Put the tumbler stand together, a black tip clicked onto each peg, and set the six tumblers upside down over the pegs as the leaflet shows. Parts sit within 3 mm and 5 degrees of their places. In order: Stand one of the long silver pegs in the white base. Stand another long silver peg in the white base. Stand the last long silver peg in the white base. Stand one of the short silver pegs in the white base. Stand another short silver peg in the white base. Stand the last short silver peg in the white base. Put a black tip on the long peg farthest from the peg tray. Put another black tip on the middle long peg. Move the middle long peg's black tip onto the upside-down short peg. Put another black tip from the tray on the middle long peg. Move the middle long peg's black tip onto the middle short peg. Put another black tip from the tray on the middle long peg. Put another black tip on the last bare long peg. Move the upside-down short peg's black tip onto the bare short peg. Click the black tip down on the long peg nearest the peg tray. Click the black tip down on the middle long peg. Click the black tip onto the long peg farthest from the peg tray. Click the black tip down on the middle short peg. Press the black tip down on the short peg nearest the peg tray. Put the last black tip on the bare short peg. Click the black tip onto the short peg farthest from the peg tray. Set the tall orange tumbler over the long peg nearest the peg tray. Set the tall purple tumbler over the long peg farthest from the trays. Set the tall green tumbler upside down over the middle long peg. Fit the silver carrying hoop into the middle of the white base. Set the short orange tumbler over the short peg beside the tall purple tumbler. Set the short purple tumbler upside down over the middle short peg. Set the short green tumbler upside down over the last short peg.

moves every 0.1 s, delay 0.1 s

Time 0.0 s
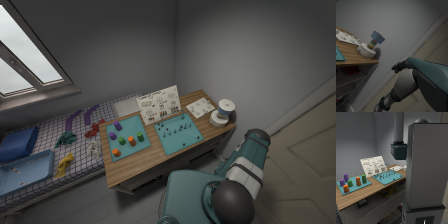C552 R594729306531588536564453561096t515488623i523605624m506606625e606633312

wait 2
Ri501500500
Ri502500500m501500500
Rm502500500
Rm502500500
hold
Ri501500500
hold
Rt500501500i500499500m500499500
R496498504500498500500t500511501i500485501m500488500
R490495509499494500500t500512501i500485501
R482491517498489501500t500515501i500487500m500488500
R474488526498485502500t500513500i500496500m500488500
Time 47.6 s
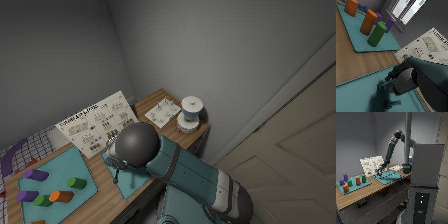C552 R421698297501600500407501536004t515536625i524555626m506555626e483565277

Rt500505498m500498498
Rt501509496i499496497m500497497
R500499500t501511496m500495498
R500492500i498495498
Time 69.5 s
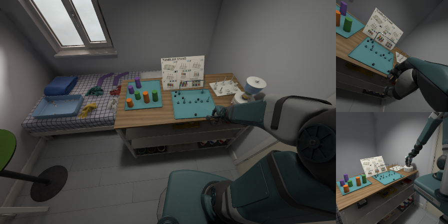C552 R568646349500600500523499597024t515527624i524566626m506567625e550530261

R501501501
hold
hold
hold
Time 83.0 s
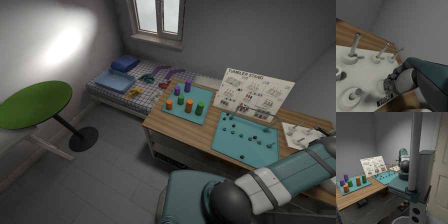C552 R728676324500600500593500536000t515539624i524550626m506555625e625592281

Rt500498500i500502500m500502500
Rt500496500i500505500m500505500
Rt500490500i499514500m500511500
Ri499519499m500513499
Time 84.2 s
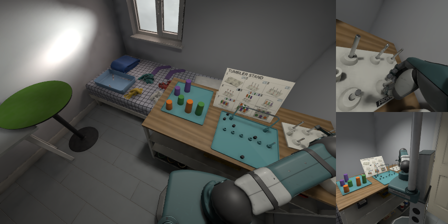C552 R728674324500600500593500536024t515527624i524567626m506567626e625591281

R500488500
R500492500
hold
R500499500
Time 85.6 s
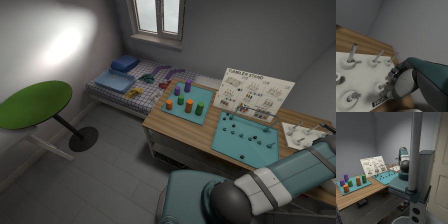C552 R728668324500600500593500536039t515513627i522584628m505551610e624588281

Rt500481496i495516496m501497477
Rm501499491
Rt500496499m500500495
hold
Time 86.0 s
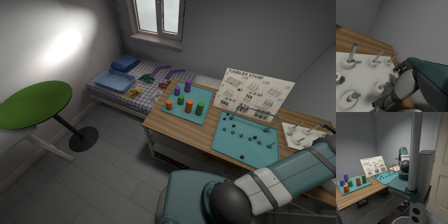C552 R728668324500600500593500536071t515488623i516606624m506543577e624588281

Rm500501497
R495498501500499499500t500516502i499488502
R487494503498496498500t500512502
R477491504496492496500t500513501i500487501
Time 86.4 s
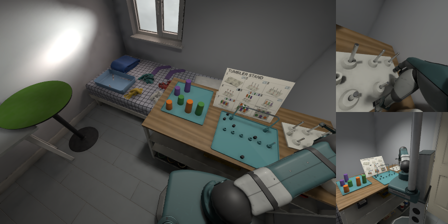C552 R726667325502600499592499538056t515499625i515596626m506543574e622584281

R469491505495488494500t500509500i500489500
R465493504494486492500t500508499i500490499
R466496504493486492500t500509500i500489500
R468498503493486492500t500510500i500489500
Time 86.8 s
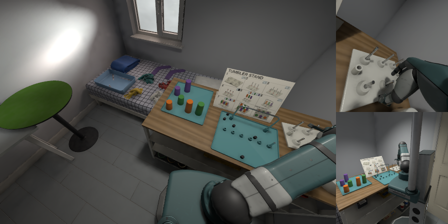C552 R714665326512599493585494553042t515507625i515585625m506543574e616572281

R470500503493486492500t500510500i500488500
R470501503492486492500t500509500i500488500
R471502502492486491500t500508500i500495500
R471502501492487491500t500509500i500495500
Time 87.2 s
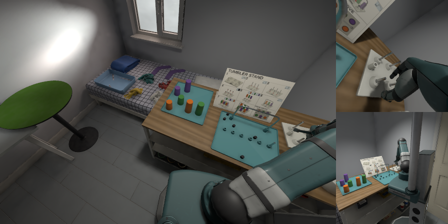C552 R702664327527595486571490570024t515518625i515571626m506543574e609562281

R472503502493487491500t500501499i500496499
R472503502492487491500t501505498i501490498m500500498
R472504501492487491500t500502500i500499500m500500501
R471504500492487490500t500506500i500497500m500500499
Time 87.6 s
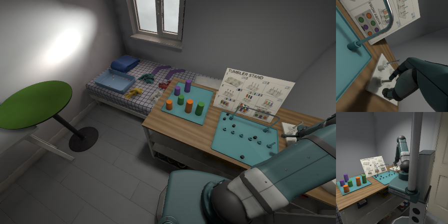C552 R690665327543588482554490584014t515524624i516564624m506543573e603556281

R471504500492487490500t500508499i500496499m500500497
R470505500492488490500t499500500i499500500m500500501
R469505500493488490500t500499501i500503501m500500502
R467505499493488490500t500497501m500500502
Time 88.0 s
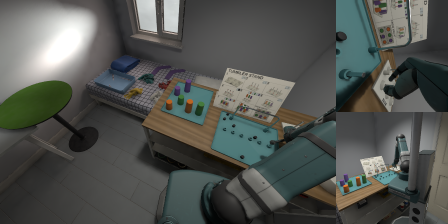C552 R678667327560578483536493593009t515529624i515563624m506543573e598552282

R466505499493488490500
R470504498494490492500
R478504498496494495500i499500500
R486502499498496497500
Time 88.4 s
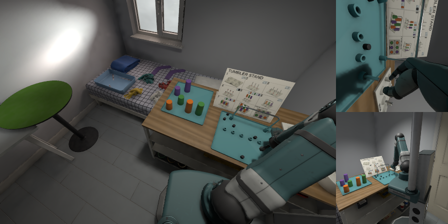C552 R666668326572568486520499598012t515527624i516566626m506543574e594550284

R491501500
R495501500499499500500
hold
R500500500500500500500
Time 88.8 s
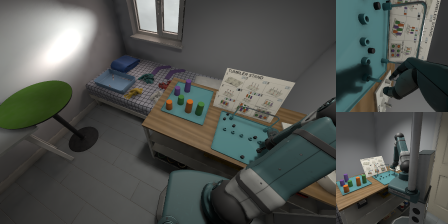C552 R662669326574566487517500599013t515527624i515567626m506543574e593549284

hold
hold
R501506499
R502514498
R501520499
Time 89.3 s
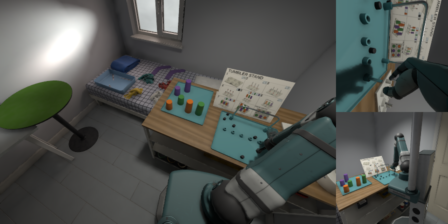C552 R663671326574566487518500598013t515527624i515567626m506543574e595551285

R500522500500500500500
R500518500
R500512500
R500507500
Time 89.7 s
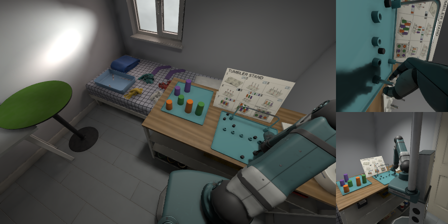C552 R663678326574566487518500598013t515527624i515567626m506543574e599556288

R499504500
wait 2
R500500500
hold
Rt500505500i501494500
hold
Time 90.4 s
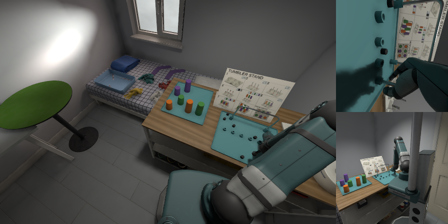C552 R662680326574566487518500598013t515527624i515567626m506543574e600558289

Rt500505500i501494500
Rt500505500i501494500
Rt500504500i500494500
Rt500504500i500494500
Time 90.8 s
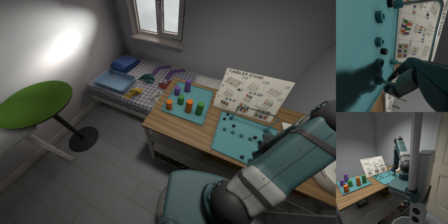C552 R662680326574566487518500598004t515533624i516560626m506543574e600558289

Rt500505500i501494500
Rt500503499i501496499
Rt500507497i501492496m500500498
Rt501511496i502488495m500500497
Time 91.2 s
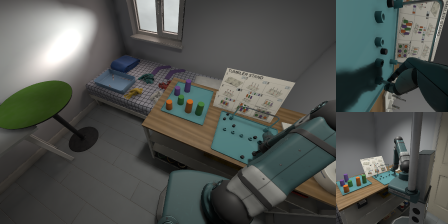C552 R662680326574566487518500598000t515535625i516556627m506543574e600558289

R500499500i502490495m500500497
R500493500t501512496i502489496m500500497
R501486500m500500497
R507482499500501500500m500500497
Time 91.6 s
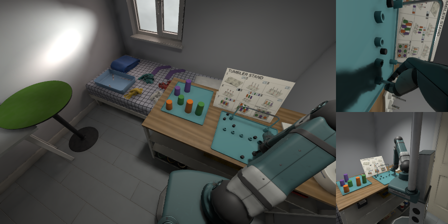C552 R662678326574566487518500598000t515536624i517555626m506543570e598555288

R515481497500502500500
R528480496500504500500i502488496m500500497
R540480494500505500500
R547480494500506500500
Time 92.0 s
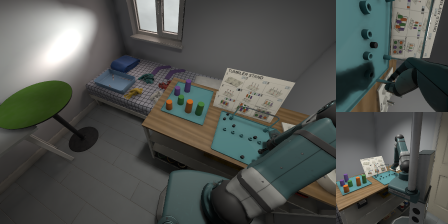C552 R671670324573566484522500598000t515537624i517555626m506543567e598552283

R549482493500506500500t502511497m500500497
R549484493500506500500
R550485492500506499500
R551488492500505499500m500501499
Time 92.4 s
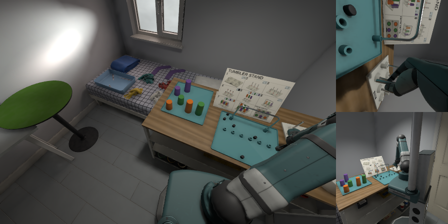C552 R692662322571566478530500595000t515537624i517555626m506544564e602555280

R551491492500505500500
R551491493500505500500
R551491493500504499500
R551493495500504499500
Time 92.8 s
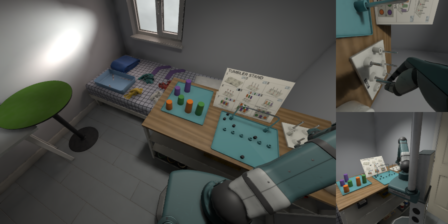C552 R711659318569567473536500593000t515537624i517555626m506544563e608560279

R551497497500504500500
R551504500500503500500
R549511502500502499500
R543518504500502499500
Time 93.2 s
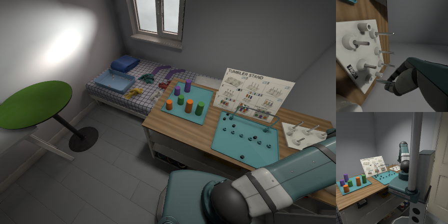C552 R733658317568567469541501591000t515537624i517555626m506544563e618574279

R535522505
R520522503
R506518502
R500511502
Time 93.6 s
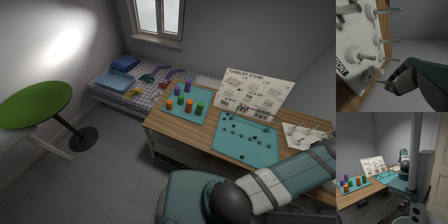C552 R748667318567567468543501590000t515537624i517555626m506545563e626595280

R499506502
R500504501
hold
hold
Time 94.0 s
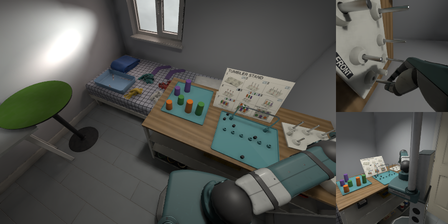C552 R748670318568566468543500590000t515537624i517555626m506545563e627597280

hold
hold
R500504501
R501508502
R501510502t503510497
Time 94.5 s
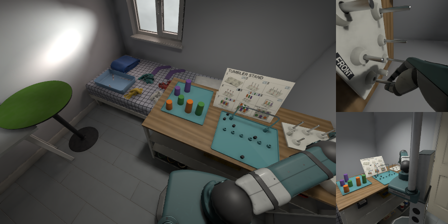C552 R748671318568566468543500590000t515537624i517555626m506545563e627597281

R501509500
R500508499
R500510498
R499511498500500500500
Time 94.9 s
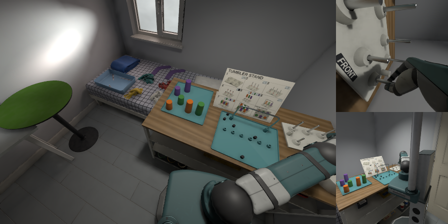C552 R749674319568566468543500590000t515537624i517555626m506544563e627600281

R500508499t500508498
Rm500501500
Rt498501501i499500501m500499511
Rt499502501
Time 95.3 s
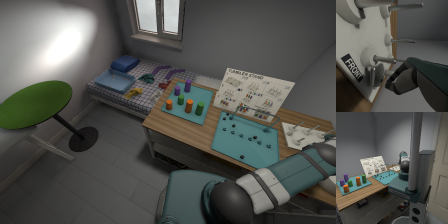C552 R749677318568566468543500590000t516540624i517551625m506544565e628602281

Rt500503500
Rt501505498i501494498
Rm500500498
Ri501496499m500500497
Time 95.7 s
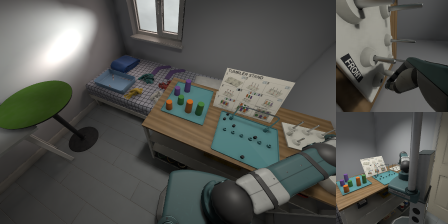C552 R749677318568566468543500590000t515540625i517550625m506543574e628602281

Rt500505499i500499499
Rm500500499
Rt500506499i500498499
Rt500504499i500501500
Rt500503499i500502500m500500502
hold
Rm500500502
Rm500500502
Rt500504499
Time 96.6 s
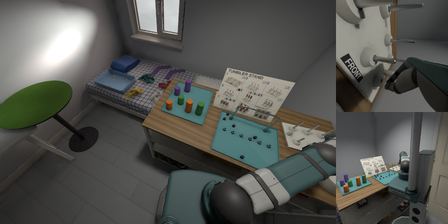C552 R749677318568566468543500590000t515538625i517550625m506543574e628602281

hold
hold
hold
Rt500503499
hold
hold
hold
hold
hold
hold
Rm500500499
hold
hold
hold
hold
Ri500502500
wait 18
Ri500503501
hold
Ri500501500
Rt501507497i501496498m500500499
R496493499501501501500t501513495i502489495m500500497
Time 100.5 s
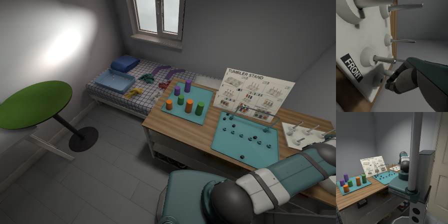C552 R749677318568566468543500590000t515539625i517552626m506543573e628602281

R491486497503502502500t500505498i500499499m500500497
R481482494505504504500t500503499i499502500m500500497
R471485491508506506500t500502499i499503500m500500499
R467491489509507507500i500502500
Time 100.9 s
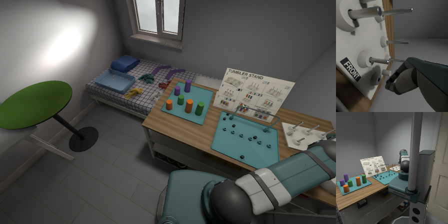C552 R744672317565569469546497589000t514539624i518549625m506543570e626593280

R467499488509508508500m500500501
R468506487509508508500t501504499
R469510487509509508500i500501500
R469512485509509507500m500500499
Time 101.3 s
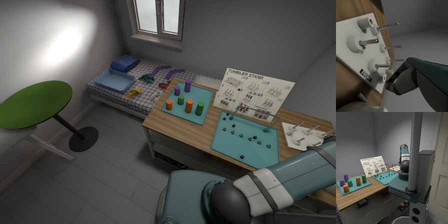C552 R728672312553580472557490581000t514538624i518549625m506543570e620576277

R471513482507508506500
R480512483505506504500i500502500
R491511487502504502500i500502500
R498509489i500502500
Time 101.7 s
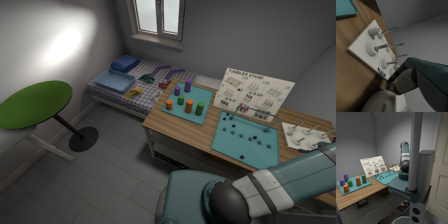C552 R718677305544586475566487574000t514539624i518550625m506543569e618572275

R502506491500502501500i500502500
R503503493i500502500
R502501495t500504498i500501499m500500501
R502501494t500509496i502494497m500501500
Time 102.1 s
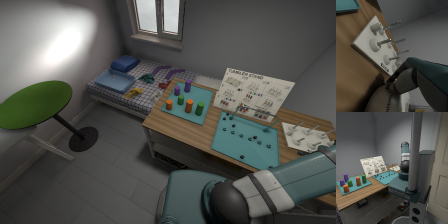C552 R718679302543587475568487572000t516540624i518551625m506543569e619572274

R503501494500501500500t501517492i503484492m500501498
Rt499514493i502487493m500500497
R503501496t498505497i502495497m500500497
Rt497497500i502501500m500500497
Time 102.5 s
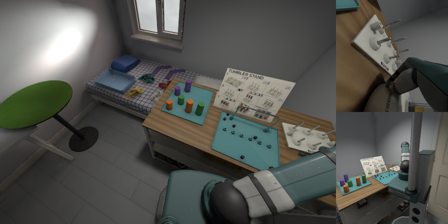C552 R718679301542587474569488571000t518543622i517552625m506544568e619572273

Rt496498500i496500500
Rt496505497i499491496m500500499
Rt497515492i503479489
R503501497t498522487i505472483
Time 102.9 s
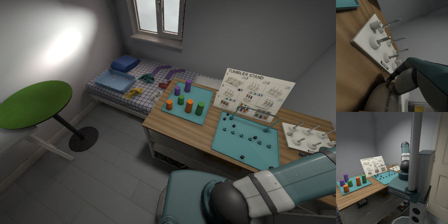C552 R718679300542587474569488571000t520544621i519554626m507544565e619572273

R504500495t498519489i506476486m500501498
R504500494t499521489i508474485
R504500493500501499500t499522489i507473485m500501498
R505500492t499523490i507471485
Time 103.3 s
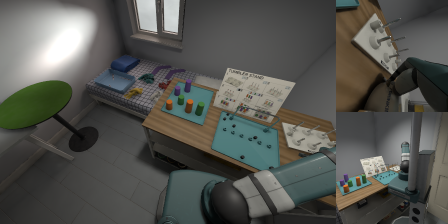C552 R718679300542587474569488571000t519546619i517552624m507545564e620572273

Rm500500499
Rt500523489i508467482
Rt500523489
Ri508465481
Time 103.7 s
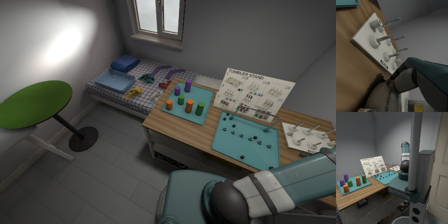C552 R718679299543587474569487571000t520548621i516553626m507545563e620572272

Rt499524488
R505501491500501500500t499525487
R506501487500502500500i508465480
R507501484
R507501482500502500500
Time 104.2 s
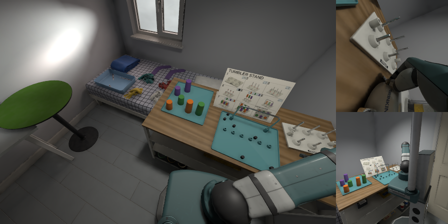C552 R719679298542587474570487570000t521548622i516554626m507545563e620572272

R507501481500502500500t498525487i508463479
R507501480500503500500
R507501480
R505501483499502500500
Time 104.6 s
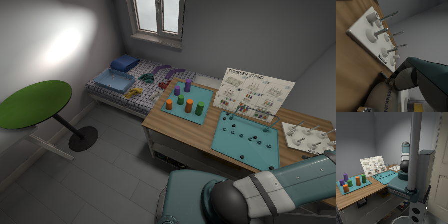C552 R721679294542587473572487568000t521549622i516555626m507545563e620573270

R504501485
R503501487500502500500
hold
R502501492
